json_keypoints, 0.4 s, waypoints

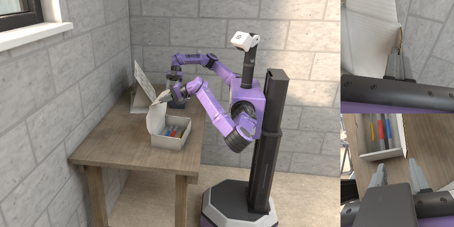R 482 -23 203, 8 66 -74, 99 -12 0, 44. L 486 262 256, 89 -10 -45, 44 -5 89, 2. Base. Camera 227 1554 801, 15 -89 -43, -99 -17 0
{"right": {"points": [472.7, -103.0, 291.9, 450.4, -19.6, 202.6, 514.3, -27.2, 202.7]}, "left": {"points": [379.2, 274.2, 309.4, 490.7, 261.6, 265.5, 481.0, 262.6, 246.0]}, "base": [0.0, 0.0, 0.000]}

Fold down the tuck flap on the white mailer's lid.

{"right": {"points": [473.5, -102.9, 291.4, 451.2, -19.6, 202.0, 515.0, -27.1, 202.1]}, "left": {"points": [371.6, 276.4, 290.2, 490.6, 261.8, 258.9, 460.8, 265.1, 205.0]}, "base": [-0.1, 0.0, 0.000]}
